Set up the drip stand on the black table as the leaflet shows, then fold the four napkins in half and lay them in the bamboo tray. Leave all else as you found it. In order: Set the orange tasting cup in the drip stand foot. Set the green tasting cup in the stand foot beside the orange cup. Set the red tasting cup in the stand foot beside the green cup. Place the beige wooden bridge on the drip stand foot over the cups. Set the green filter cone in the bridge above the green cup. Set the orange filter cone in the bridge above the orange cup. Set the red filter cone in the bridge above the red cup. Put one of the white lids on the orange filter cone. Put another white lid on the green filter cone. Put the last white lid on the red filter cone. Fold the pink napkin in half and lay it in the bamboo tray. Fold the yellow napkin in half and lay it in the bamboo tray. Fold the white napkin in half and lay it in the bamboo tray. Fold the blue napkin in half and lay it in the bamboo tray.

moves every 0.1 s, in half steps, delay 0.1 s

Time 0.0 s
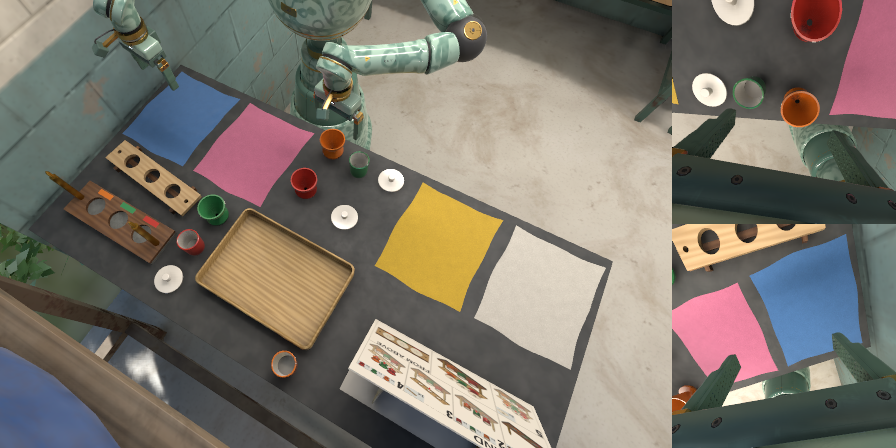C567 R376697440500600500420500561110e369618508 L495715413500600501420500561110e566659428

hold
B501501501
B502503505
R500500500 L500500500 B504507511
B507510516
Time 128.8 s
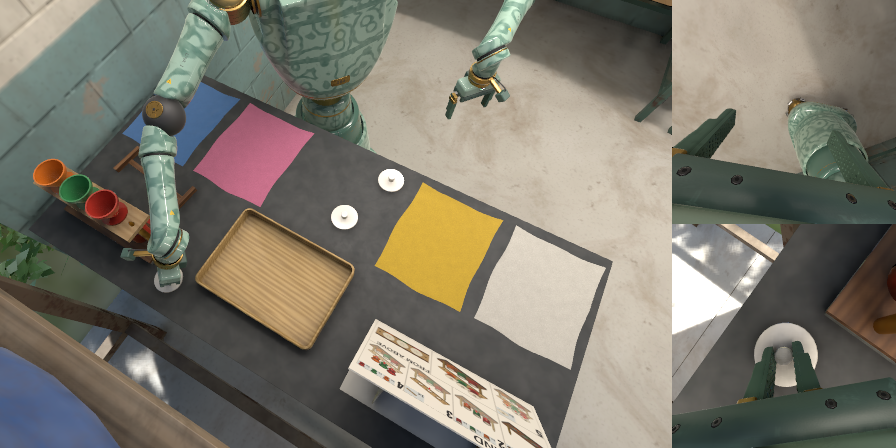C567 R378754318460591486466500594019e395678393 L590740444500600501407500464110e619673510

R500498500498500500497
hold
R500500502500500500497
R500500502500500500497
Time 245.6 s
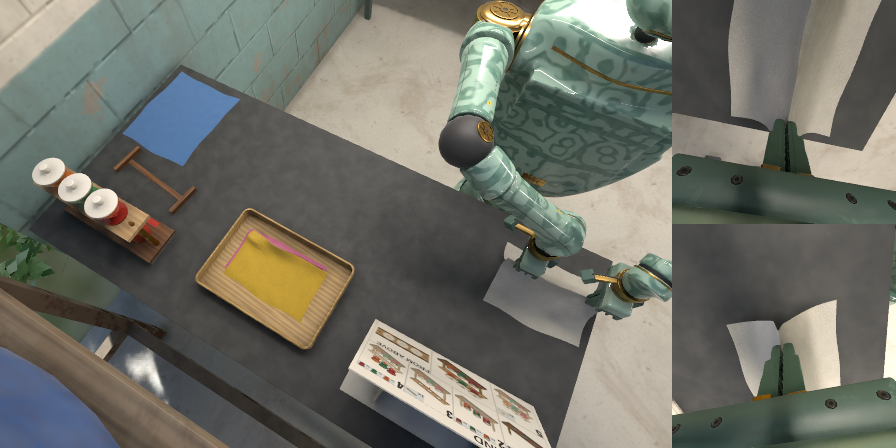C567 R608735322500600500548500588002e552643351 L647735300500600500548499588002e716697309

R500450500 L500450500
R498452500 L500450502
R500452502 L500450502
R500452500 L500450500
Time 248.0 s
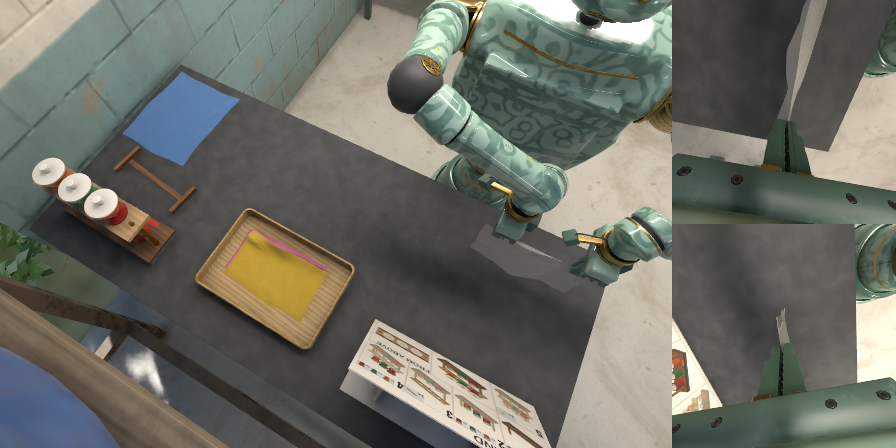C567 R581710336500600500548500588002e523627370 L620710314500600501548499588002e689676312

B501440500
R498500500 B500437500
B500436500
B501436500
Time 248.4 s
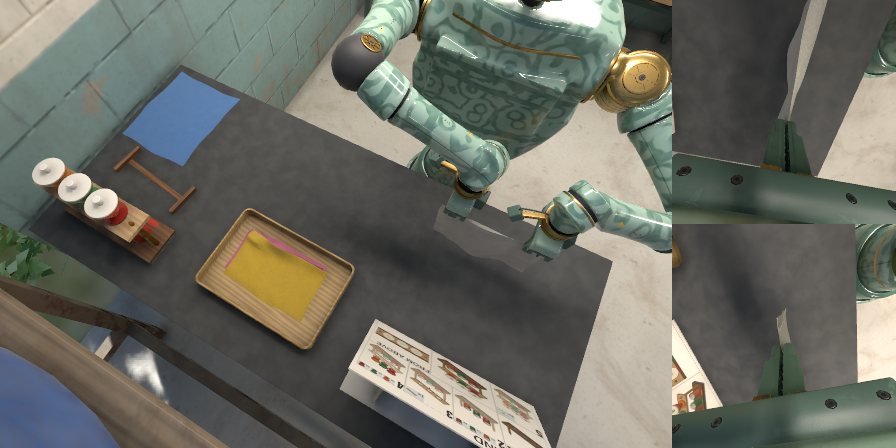C567 R556710349500600500548500588002e498627383 L596710327501600501548499588002e665676325

B501436501
B501437501
B500439500
B500442500
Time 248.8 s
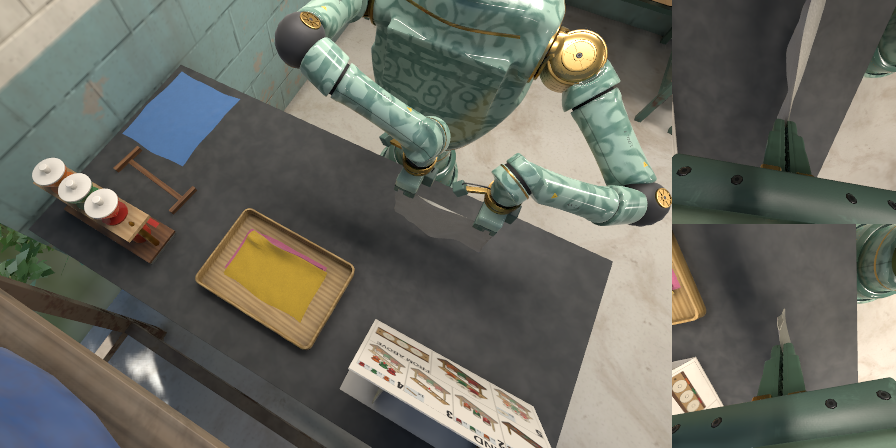C567 R532710362500600500548500588002e474627396 L571710341501600501548499588002e640676339

B501446500
B501451500
B500457500
B500463501
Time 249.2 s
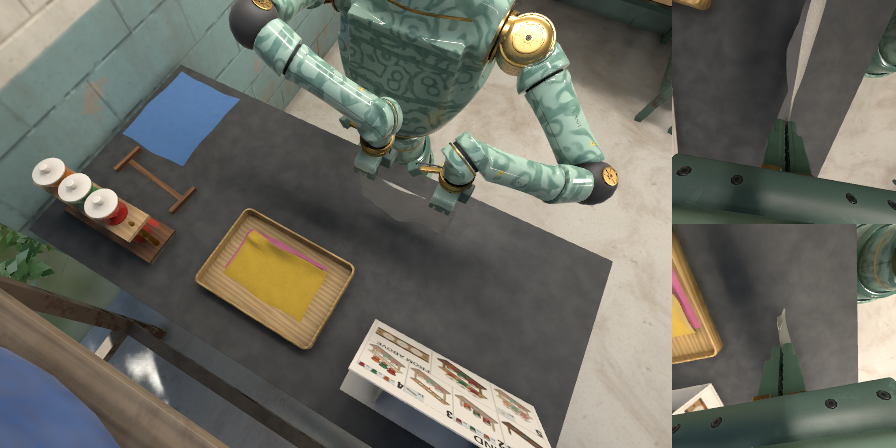C567 R512710373500600500548500588002e454627407 L551710351501600501548499588002e620676349

B500469501
B500476500
B500484499
B501491500
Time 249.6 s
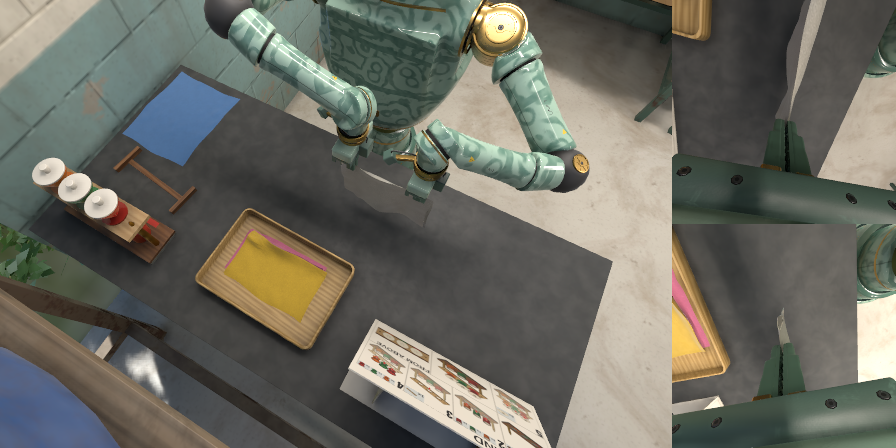C567 R502710379500600500548500588002e444627412 L541710357501600501548499588002e611676355

hold
hold
hold
hold
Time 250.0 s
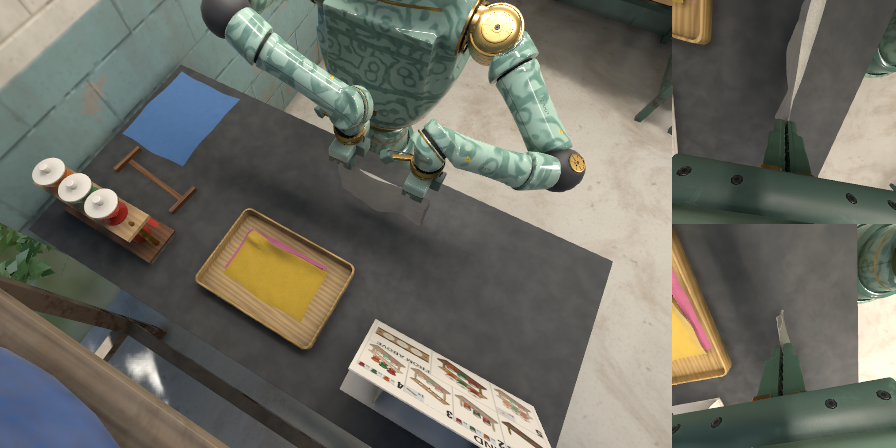C567 R502710378500600500548500588002e444627412 L541710357500600501548499588002e610676355

hold
hold
hold
hold
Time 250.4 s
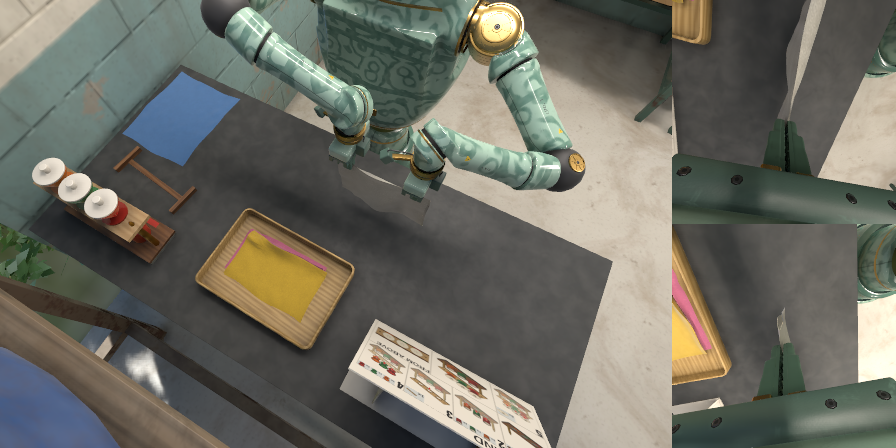C567 R502710378500600500548500588002e444627412 L541710357500600501548499588002e610676355

hold
hold
hold
hold
R486498491496500502500 L486496491496500502500
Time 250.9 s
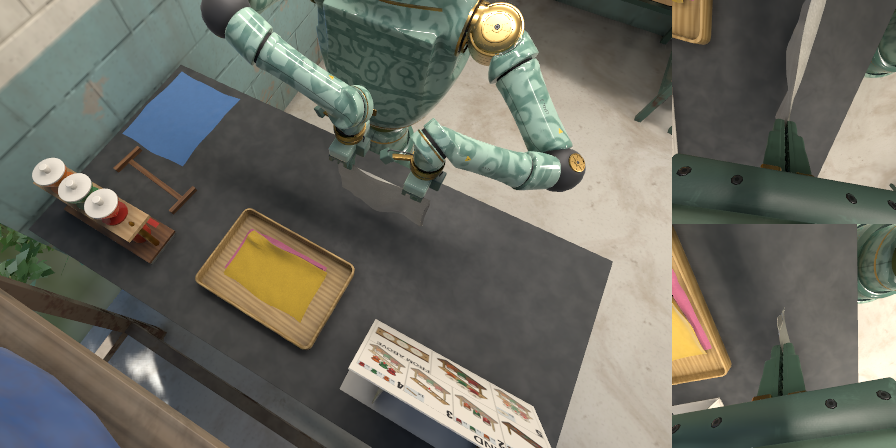C567 R502710378500600500548500588002e444627412 L541709356500600500548500588002e610676355

R471494479492500504500 L471494479490500504500
R455494466486500507500 L455494466486500507500
R442492456482500511500 L442492458482500511500
R436492452480500511500 L436492454480500511500
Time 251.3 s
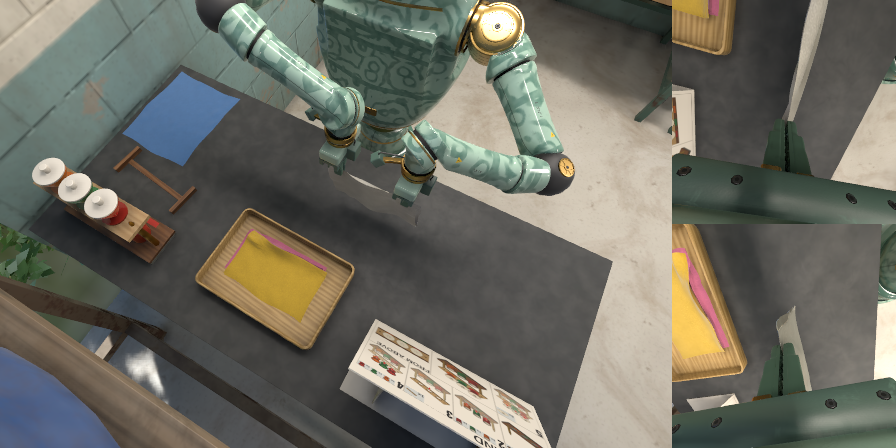C567 R492708371495599491547510587002e441625415 L532708350496600492548509587002e602678353

R436492452480500511500 L434492453478500511500e450514490
R436494452480500511500 L434492453478500511500e450518494
R436494454480500511500 L436494452480500513500
R436496454480502511500 L438496452480500513500
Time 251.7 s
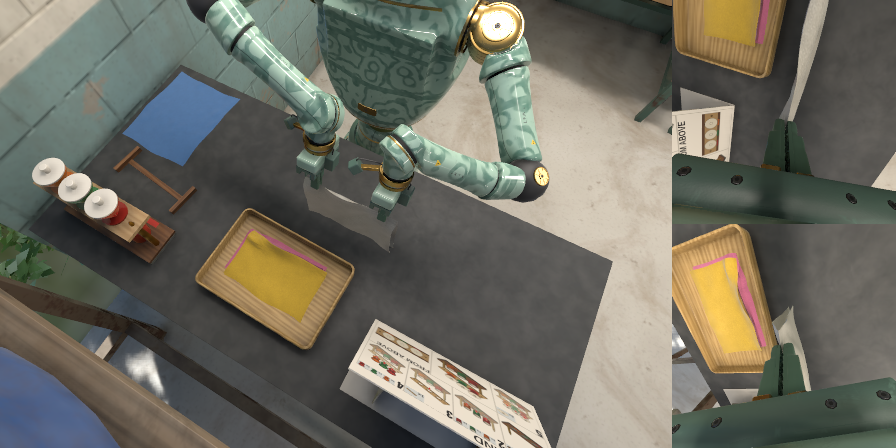C567 R478707361487596477546527585002e436623418 L517707339488597478546526585002e591682351

R436496452480500511500 L436496452478500511500
R434498455480500511500 L434498455478500511500e439540514
R434498459480500511500 L432498457480500511500e439540518
R434500459482500509500 L432500457480500511500
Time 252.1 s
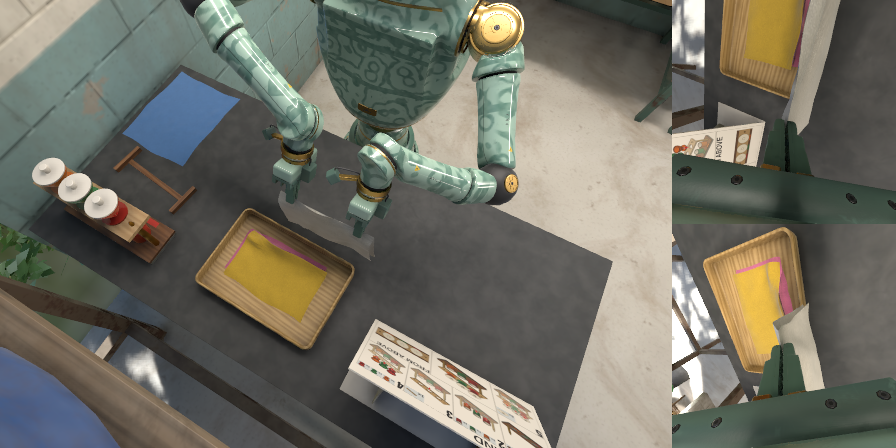C567 R463707351480591463543542580002e433623420 L503707329481591464544541580002e578690354

R434500459482500509500 L434498457478500511500
R434500459480500511500 L434500457478500511500e451520518
R434500459480500511500 L434500457480500511500e453516516
R436502454480500511500 L436502456480500511500
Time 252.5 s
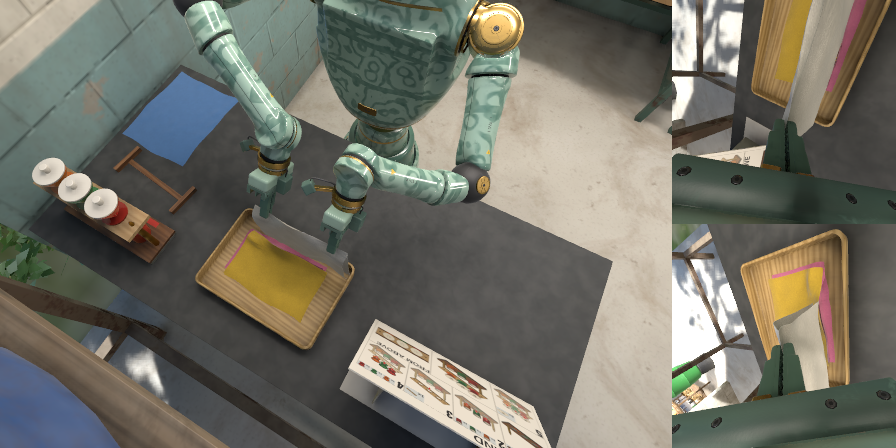C567 R449707341474583451540555573002e429626421 L488707320474584452540554574002e566693357

R438502452480500511500 L438502452480500511500
R442502448480500511500 L444502446480500513500
R446504446482500509500 L446502444478500513500
R450504444480500509500 L448504444478500511500
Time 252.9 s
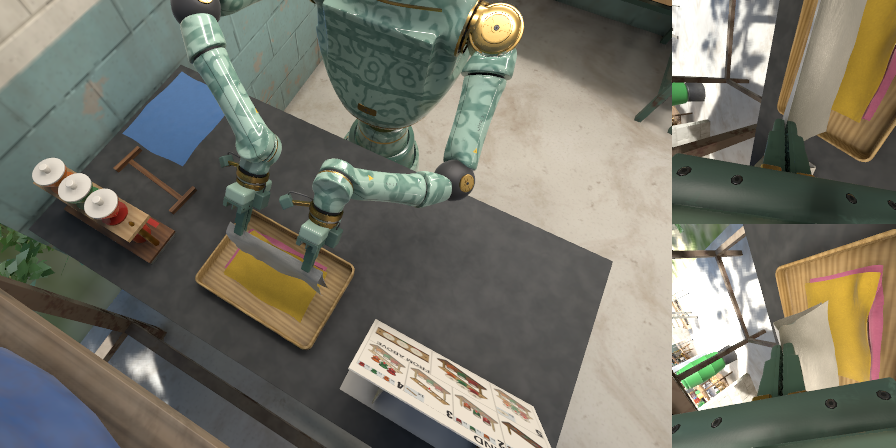C567 R435708330468574441535568565002e427633420 L475709308468574441535567565002e559691358

R450508444480500511500 L448506442480502511500
R452510444480500511500 L452510442480502511500
R454512444480500511500 L456510442480500511500
R464510453484502509500 L464508453484500511500
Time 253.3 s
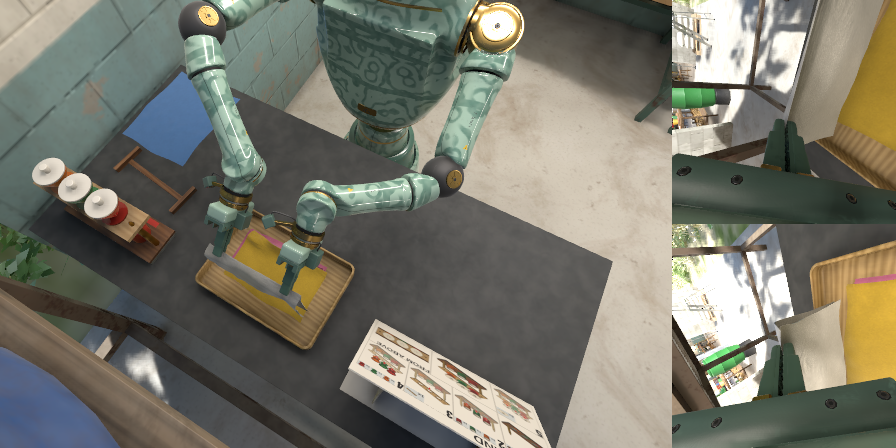C567 R424711317462562431529578555002e428643417 L463711295463563431530578555002e551687358

R475506467488502504500 L475506467488500506500
R489500484494500502500 L489502482492500504500
hold
R502498500
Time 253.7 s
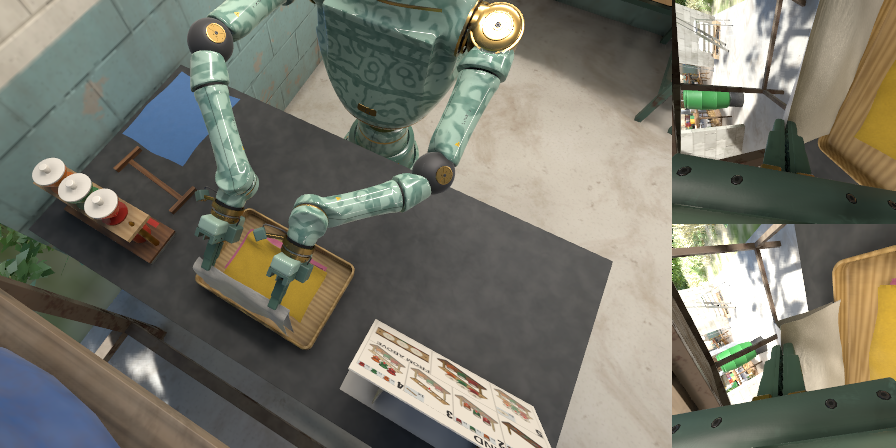C567 R421712312461558428527582551002e430647415 L460712291460557428527582550002e548686359

hold
hold
hold
hold
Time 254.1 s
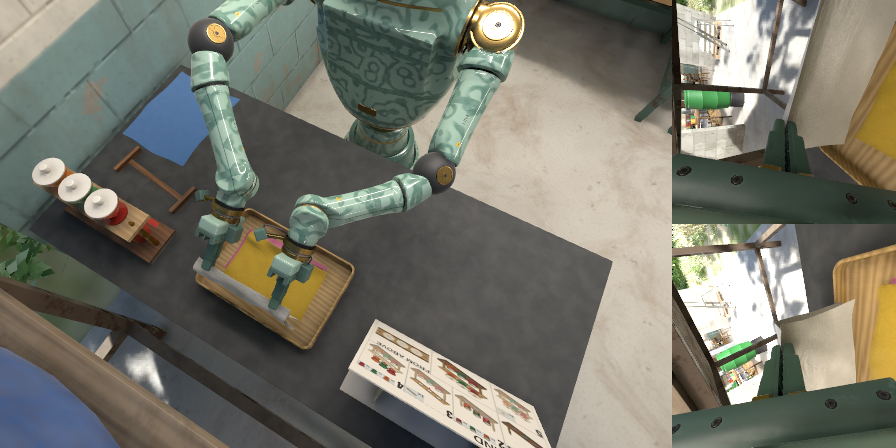C567 R421712312461558428527582551002e430647415 L460712291460557428527582550002e548686359

hold
hold
hold
hold
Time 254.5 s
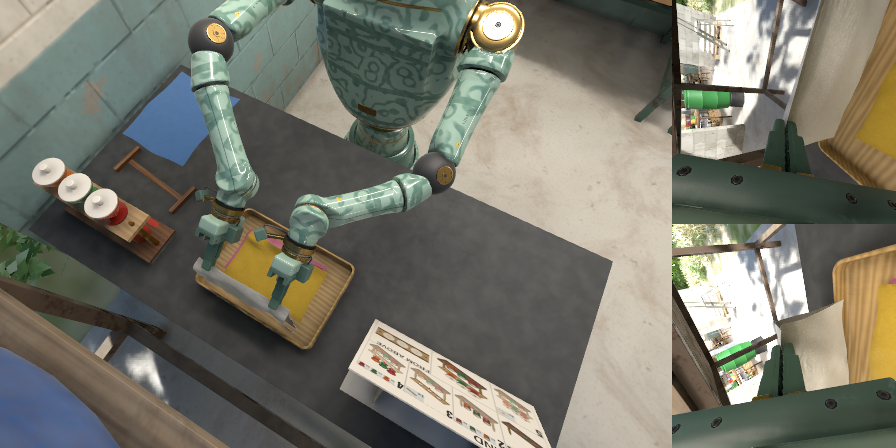C567 R421712312461558428527582551002e430647415 L460712291460557428527582550002e548686359

hold
hold
R500498502
hold
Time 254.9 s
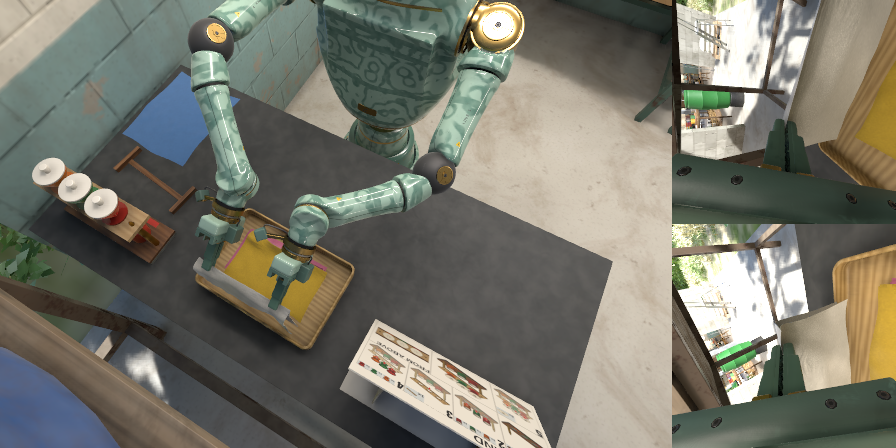C567 R421712312461558428527582551002e430647415 L460712291460557428527582550002e548686359

hold
hold
hold
hold
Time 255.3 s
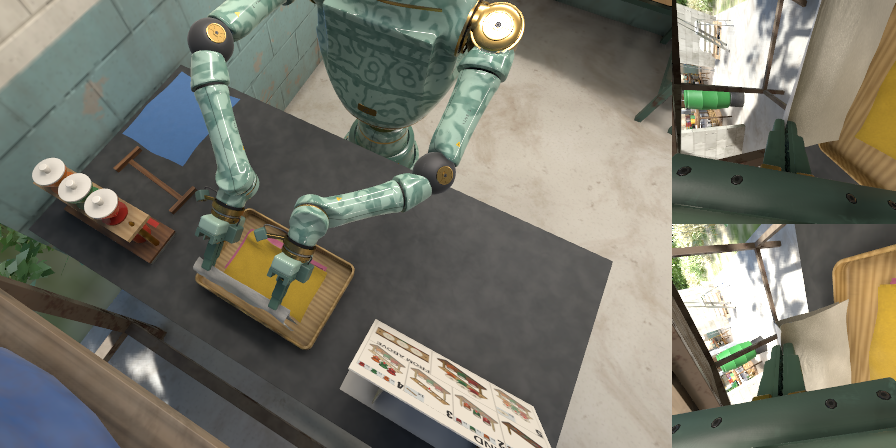C567 R421712312461558428527582551002e430647415 L460712291460557428527582550002e548686359

hold
hold
hold
hold
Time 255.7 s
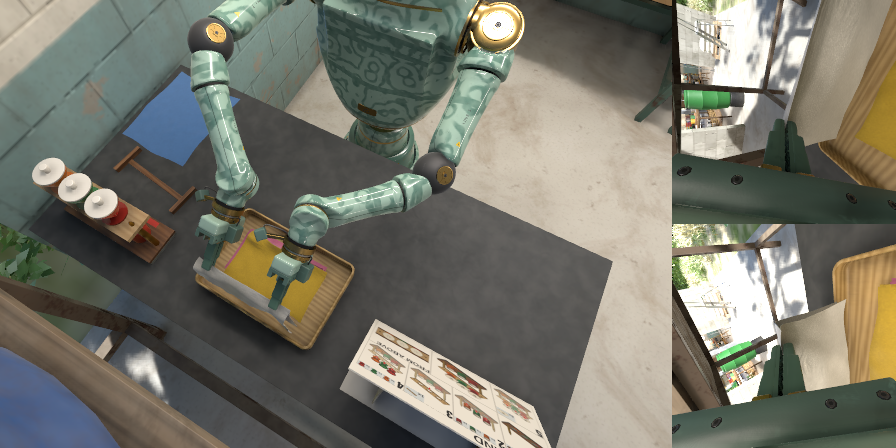C567 R421712312461558428527582551002e430647415 L460712291460557428527582550002e548686359

hold
hold
hold
hold
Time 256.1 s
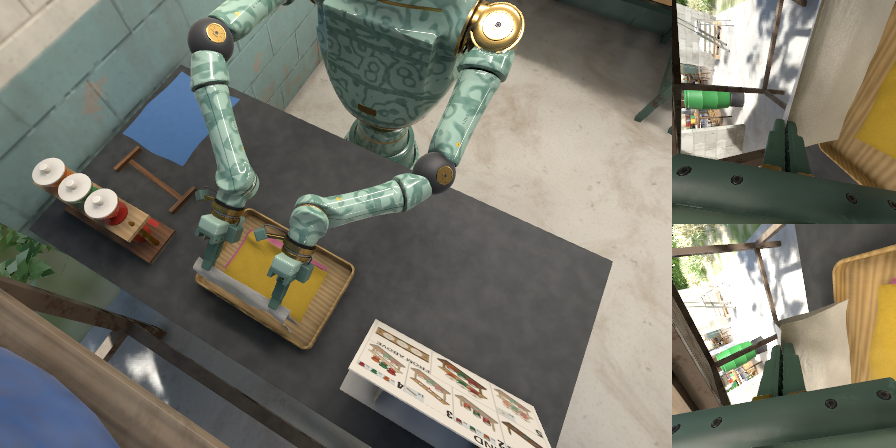C567 R421712312461558428527582551002e430647415 L460712291460557428527582550002e548686359

hold
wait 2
R502506502 L502506504
R502514506e504502498 L502514506
R504522510 L504522508
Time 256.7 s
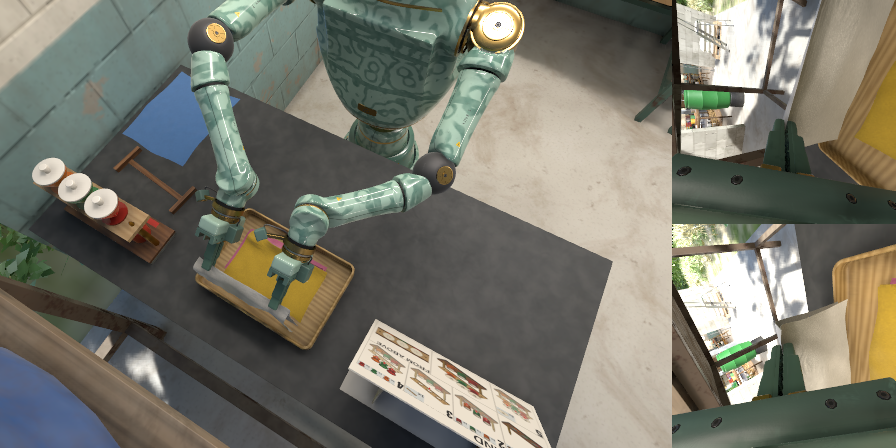C567 R421713313461558428527582551002e430648415 L460713291461557428527582550002e548686359

R504528512 L504528512
R505532514 L507532514
R507530514 L507530514
R509528516 L509530516502500498500
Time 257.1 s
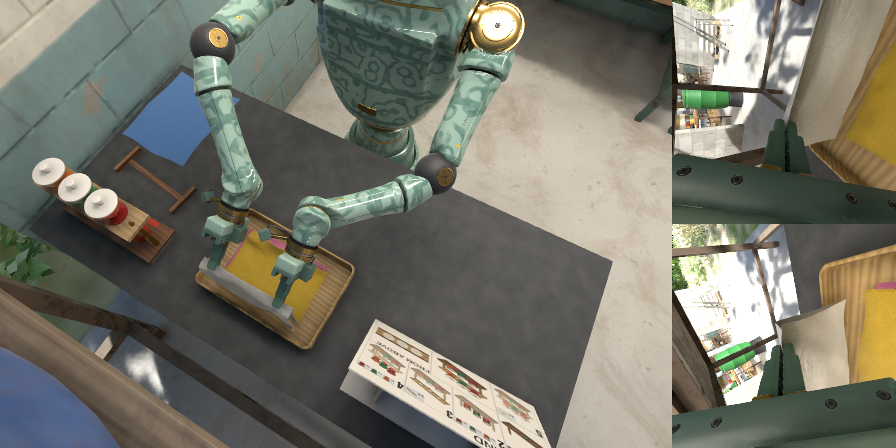C567 R422720315461558428527582551002e430651415 L461720294460557428527582550002e550690361

R509528518502500498500 L511528518504500498500
R509526520504500498500 L511528520504500498500
R511526522504500498500 L511528520504500498500
R511526522504500498500 L511526522504500498500
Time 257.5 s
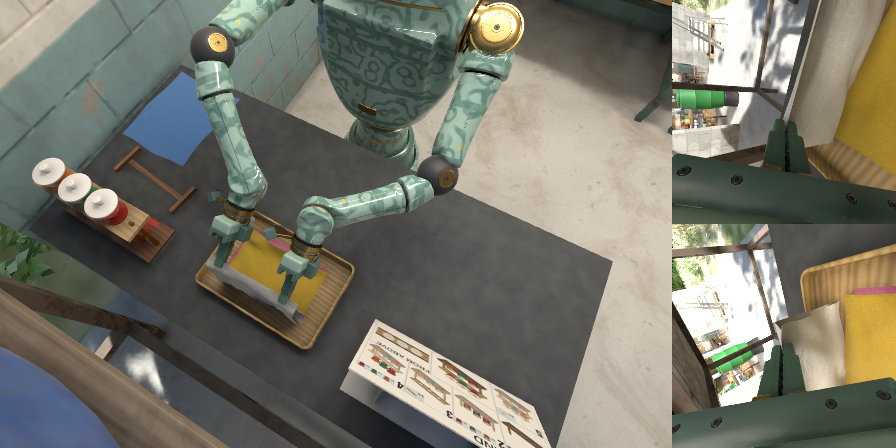C567 R424726319462559429528580552002e428653416 L463726297461560430529580552002e552694362

R513526522504500498500 L513526522504500498500
R513524524504500498500 L513524522504500498500
R511524524504500498500 L513524524504500498500
R511524522 L513524522
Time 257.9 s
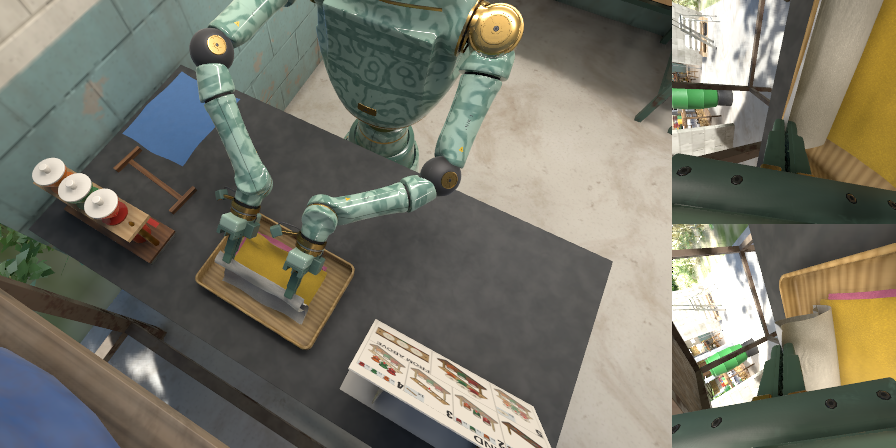C567 R427732324463562431530578555002e427655417 L466732302462562432530578555002e555698364

R513524524502502500500 L513524522502500498500
R513524524504502500500 L513522524502500498500
R513524524 L513522524e514512503
R513522526502500498500 L513522524502500500500
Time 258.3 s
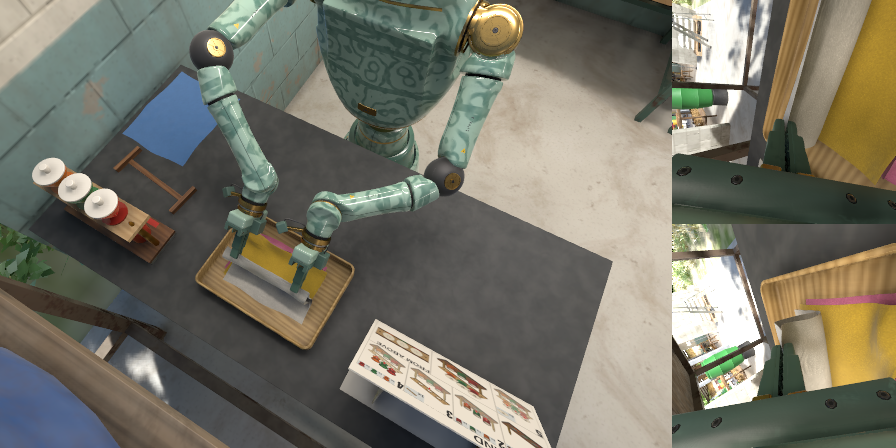C567 R429738329463564433531577556002e427657417 L468738307463564433531577556002e559701365

R513520526e502496498 L513522524504500498500
R513520524502500500500e514486489 L513520526
R515520525504500500500e519482485 L515520525
R515518527e521480485 L515520525502500498500
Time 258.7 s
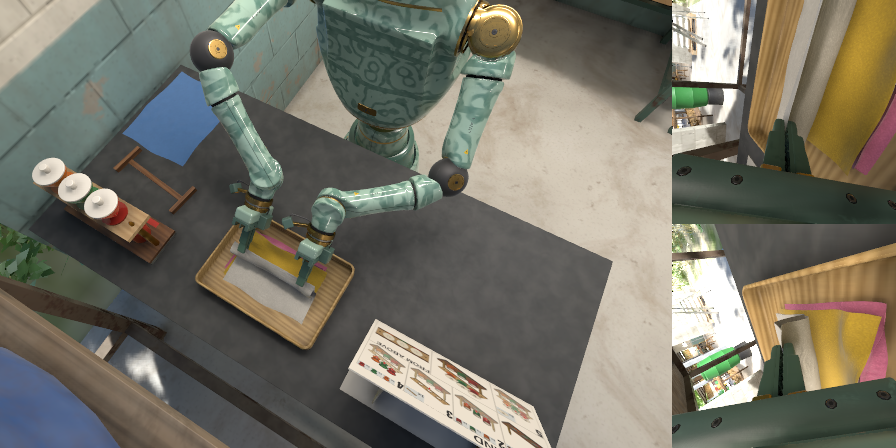C567 R432743334464565434531576557002e429655416 L471743313464566434532576557002e562705367

R515516525502500498500e523478485 L513518526504500498500
R515518527504500498500e522484487 L515518527
R513514526506502498500e510494494 L515516527502500498500
R513510520e504498498 L511512522
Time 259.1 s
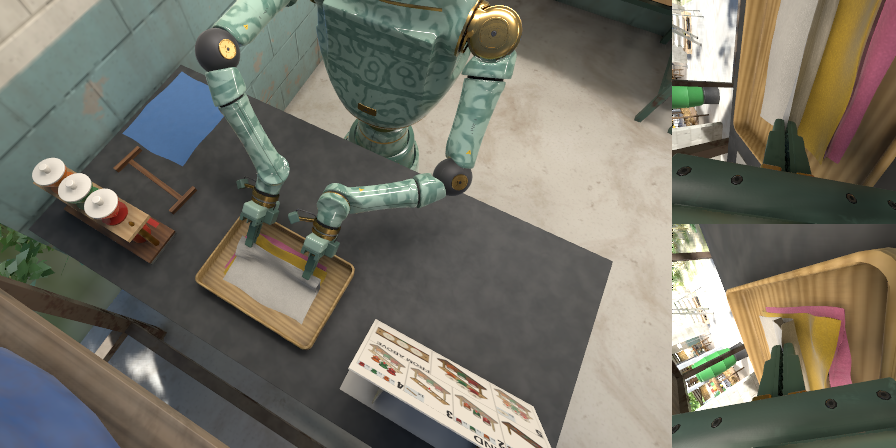C567 R436747340465567435532574559002e432652414 L475747319464567435533574559002e566707369

R509508514502500500500 L509508516502500500500
R504504508502500500500
hold
hold
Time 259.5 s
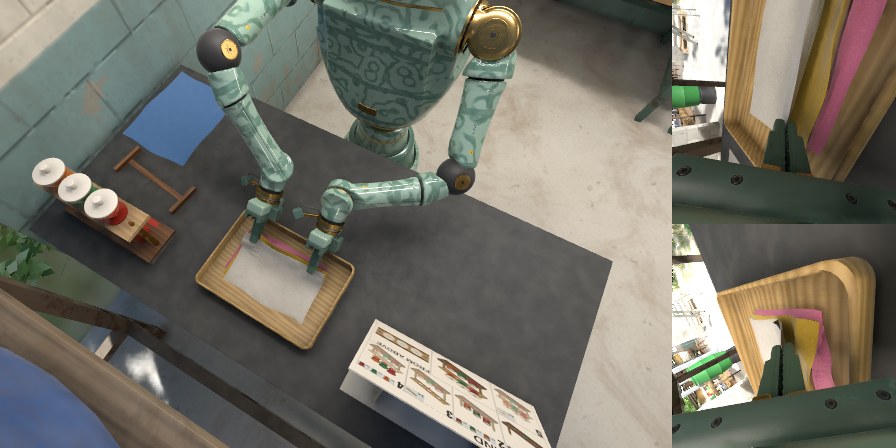C567 R437748342464569437533572561002e433652413 L476748321464568436533573560002e567709370

L500498502
hold
hold
L500500500
R500500502500500500522 L500500500500500500522
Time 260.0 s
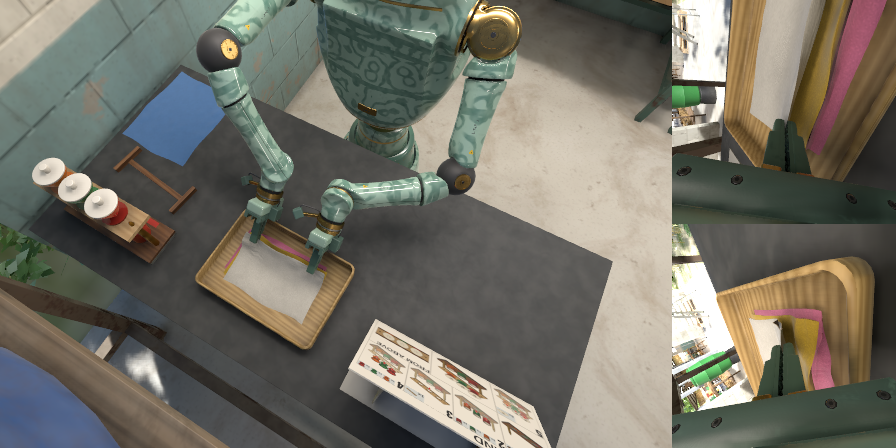C567 R437748342464569437533572561002e433652413 L476748321464568436533573560002e567709370

hold
hold
hold
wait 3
R504492504 L502492506
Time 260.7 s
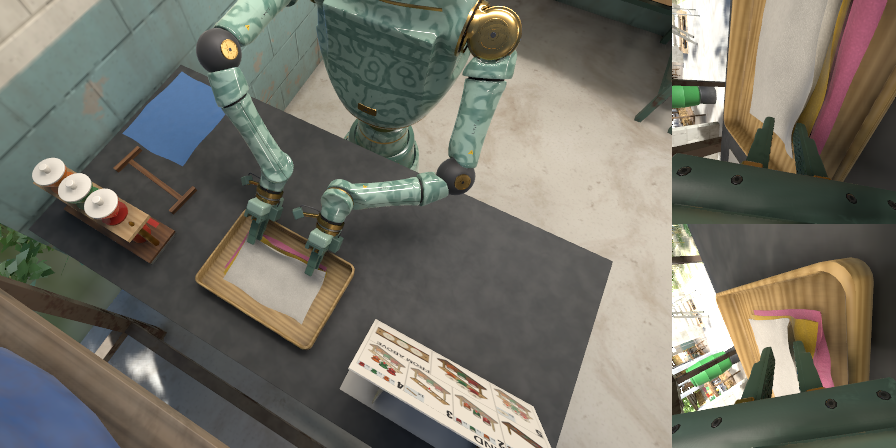C567 R437748342465569437533572561024e433652413 L476748321464568436533573560024e567709370

R506486508500500500504 L506486510500500500504
L509482514
L507480516
L504488510
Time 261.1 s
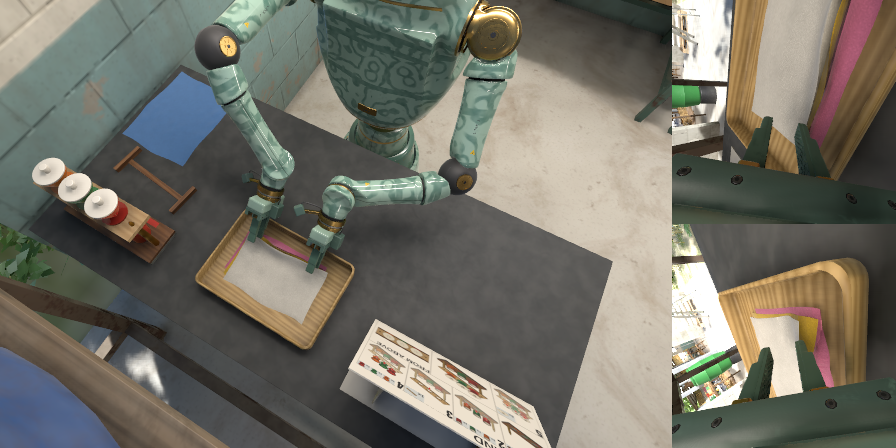C567 R438747343465569437533572561028e432650414 L478745324464568436533573560028e569709370

R500498502
hold
hold
hold
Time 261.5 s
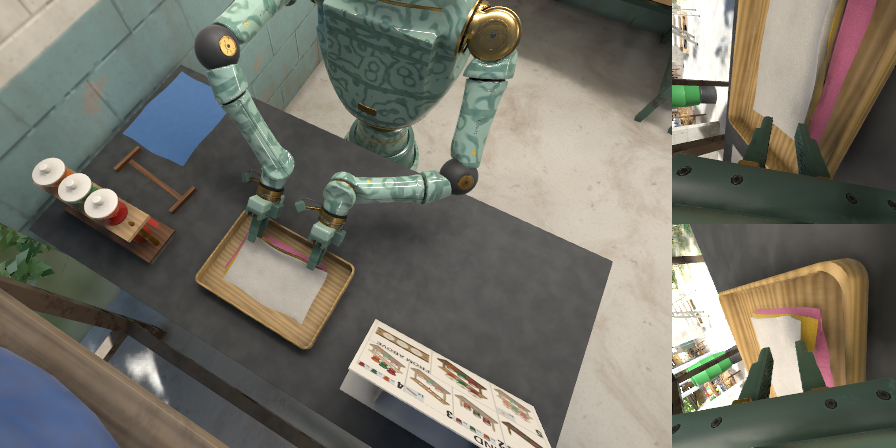C567 R438746344465569437533572561028e432650414 L478744324464568436533573560028e569709370

hold
R509484514504500498508e490486506 L506482512504500496508
R517468527510500494500e475472517 L515464525512500494500
R524450541516498489500e457462532 L522448541518498491500
R526440549522498489500e452458540 L526442551524498487509
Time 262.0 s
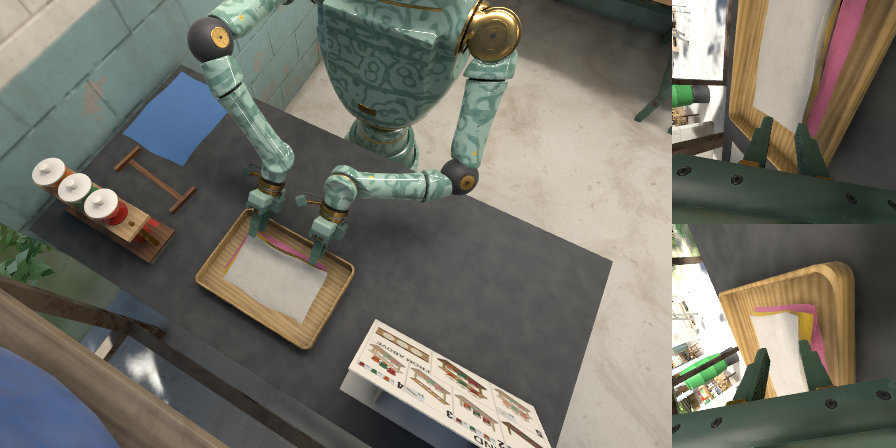C567 R441740349468575442536566566036e427644418 L481738329468574441535567566028e569710370

R513446537526492493500e461464536 L518450549528494491500
R499460522528486499500e477470525 L510464546528486499500
R491468516528482503503e485476519 L504474544528482503500
R487472517528480503500e489482514 L498478544528480503500
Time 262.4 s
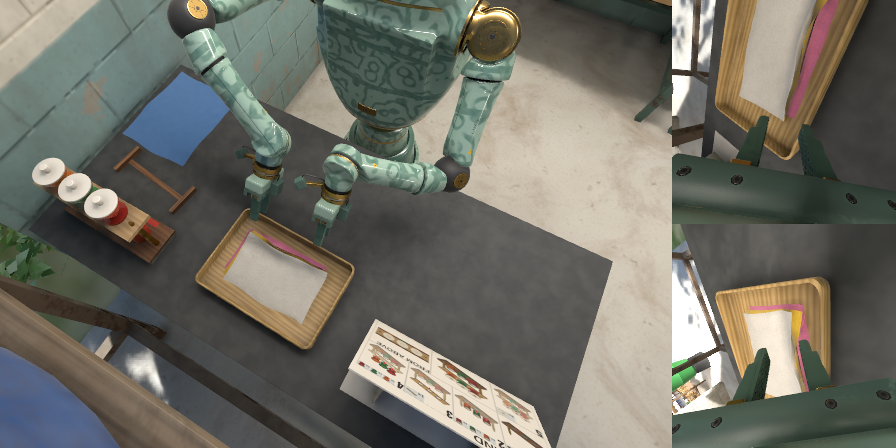C567 R442730355474586456530551581036e421637424 L484729339474586456531551581037e563712374

R483474517528480505500e489486514 L492478544528480505500
R481478515528480505504e490488512 L486480547528480505503
R477482515528482505500e490496510 L482486549528480505500
R473482515528480505500e492500506 L476486549526480505500
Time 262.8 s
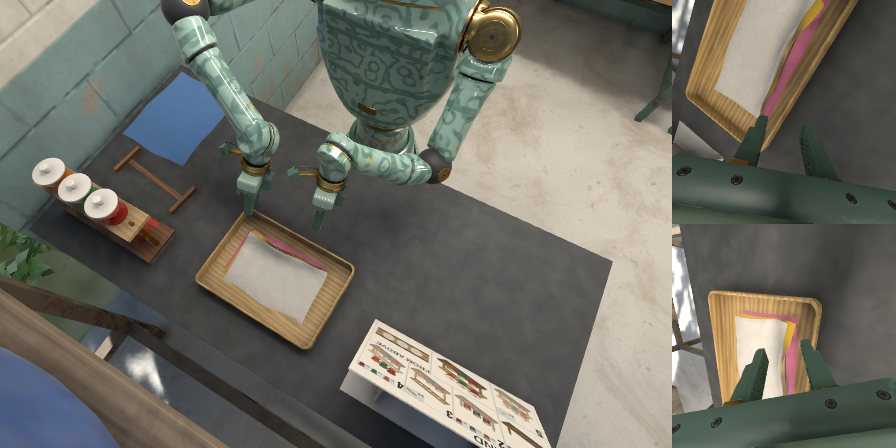C567 R437726359476593471516533593040e418635427 L481725350476593472516532593040e552713382

R469484515528480505500e496492506 L472486549526480505500
R465486513526480505500 L468490549528480505500e457488518
R460490512526480507500 L462492550528480505500e474478489
R458494510526480507500e506502494 L458494546526482505500e481476477
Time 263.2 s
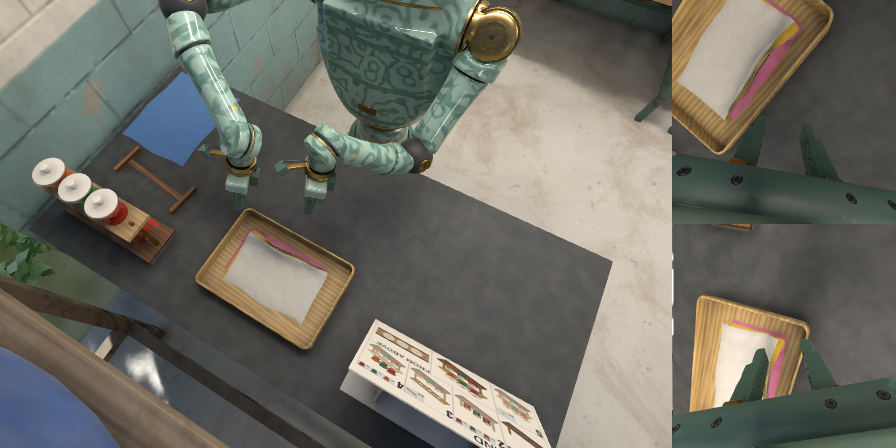C567 R429723362476596488500513599040e419634427 L474722361476596488500512599040e543711386

R464494505522484505500e502510494 L461496538522484503500e487476476
R474498505516488503500e502512496 L471498529514488503500e493482480
R486498503508494502500 L487496515508494502500e500490488
L498498504e500496494
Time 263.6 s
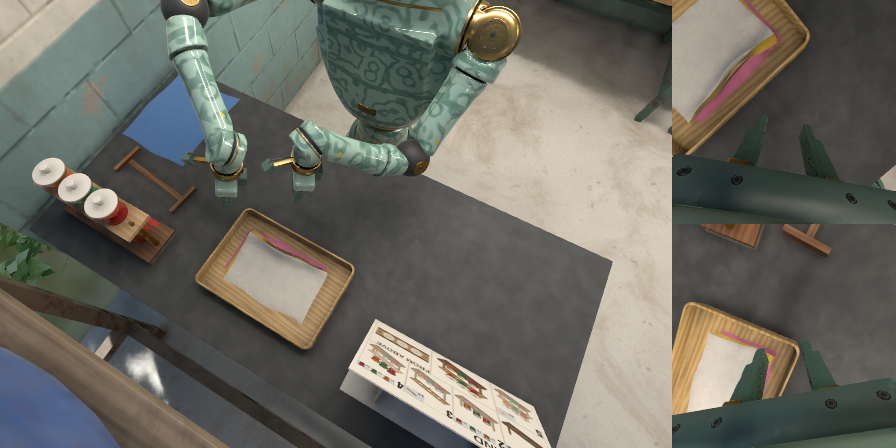C567 R423722363475597498491500600040e419636426 L467722367475597497491500600040e541707382

hold
hold
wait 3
R502498502
hold
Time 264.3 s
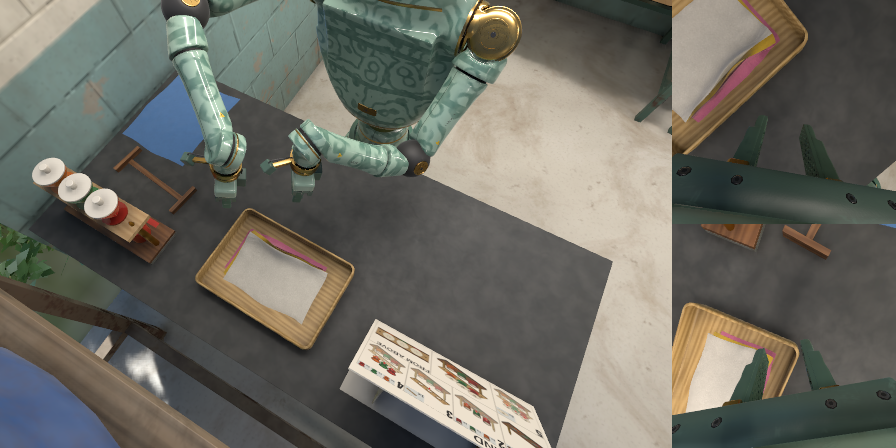C567 R423722363474597498491500600040e419636426 L467722367475597498491500600040e541707382

hold
R500498500
hold
B500499497
B501494488
B503488474
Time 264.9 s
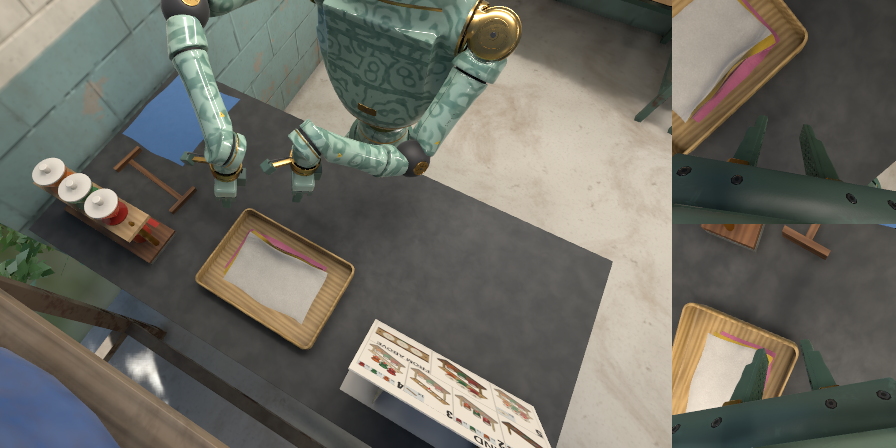C567 R422722364474597498492500600040e418635428 L466722367475597498492500600040e538707382

B504483461
B504478450
B505473441
B505470435
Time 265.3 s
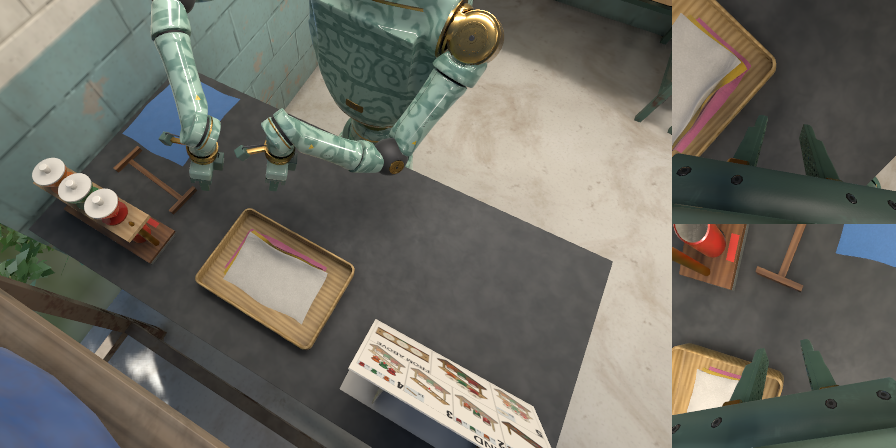C567 R402722382474597501505500600040e404635449 L446722380475597501505500600040e517707385

B505468429
B506468428
B506468427
B505470432
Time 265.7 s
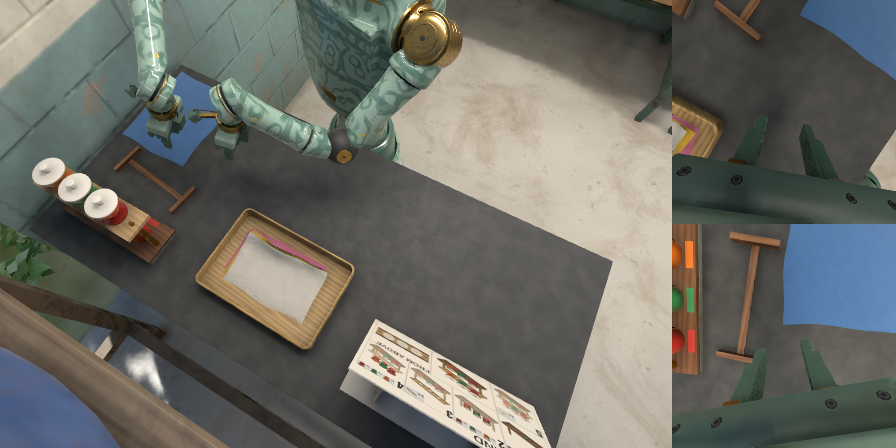C567 R373722418475597507527500596040e390635483 L416722406476597507526500596040e486707396

L502498500500500502500 B505471437
B505475446
B504481457
B503486468
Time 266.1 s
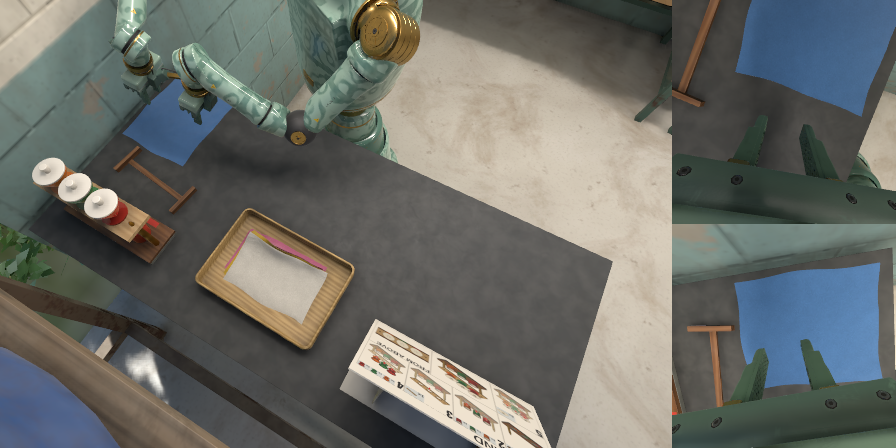C567 R356722453477597511544500590040e385636511 L395722433477597511544500590040e465707409

B502491480
hold
hold
hold
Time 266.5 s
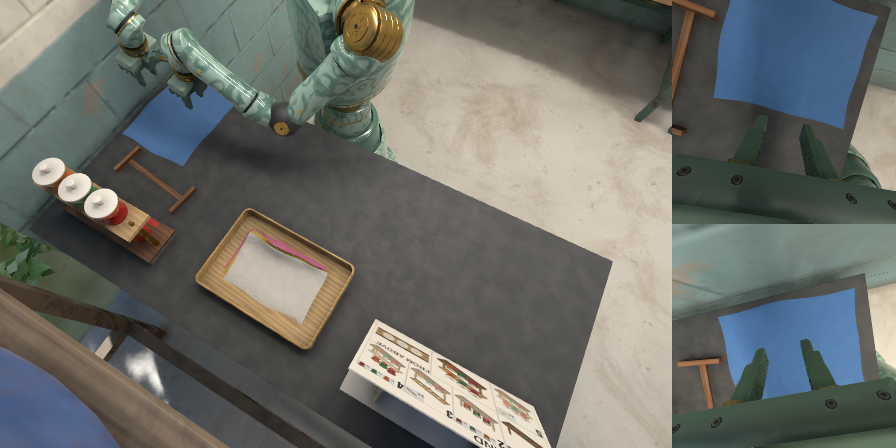C567 R352722462478597512548500588040e384636517 L391722441478597512548500588040e461707412

hold
hold
hold
hold
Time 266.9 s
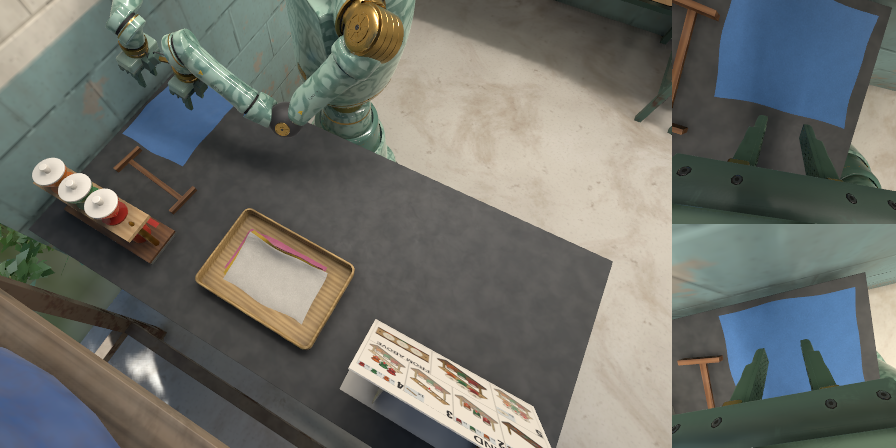C567 R352722462478597512548500588040e384635517 L391722441478597512548500588040e461707412

R496510504 L496510504e500498494
R488524510 L488524510e500498490
R483540517 L482540513e502502500
R481552519e490548510 L480552513
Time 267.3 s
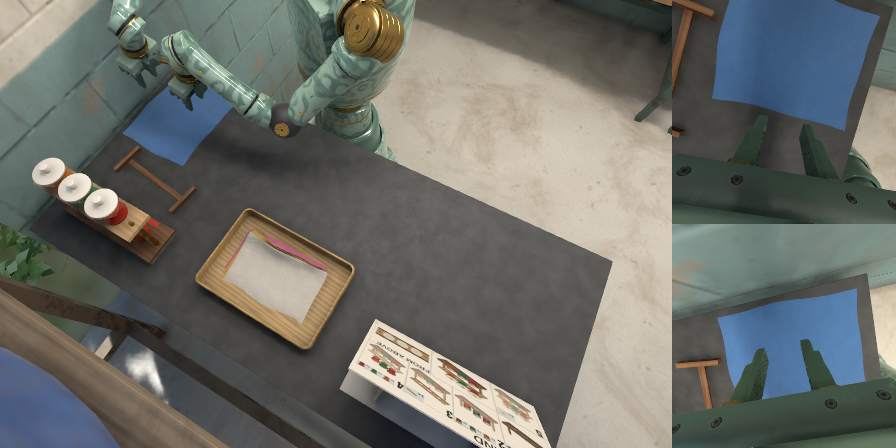C567 R351726463478597512548500588040e384639517 L389726442478597512548500588040e461707411

R481556517e490556508 L481558515
R481558517 L483558515
R485560515 L484560513502500502500
R488558510 L486560511
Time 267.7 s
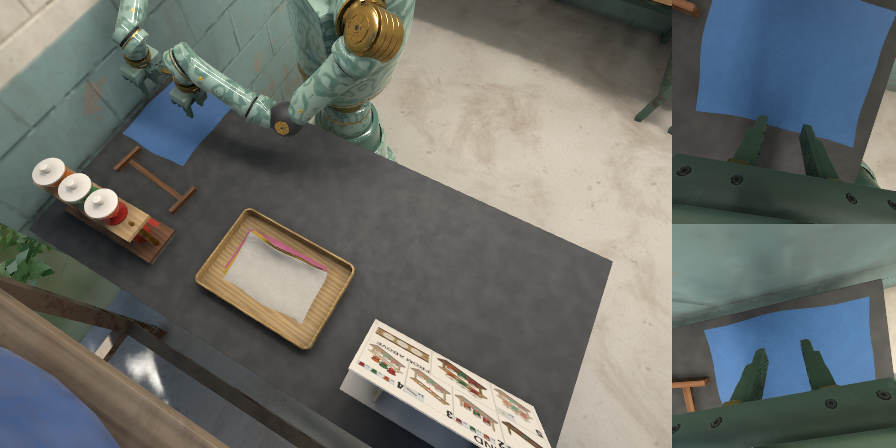C567 R346739467478597512548500588040e382650518 L385739445478597512548500588040e461708414

R490560508 L490562508
R490558506 L492560506
R492548502 L494548504
R496534500 L496534502
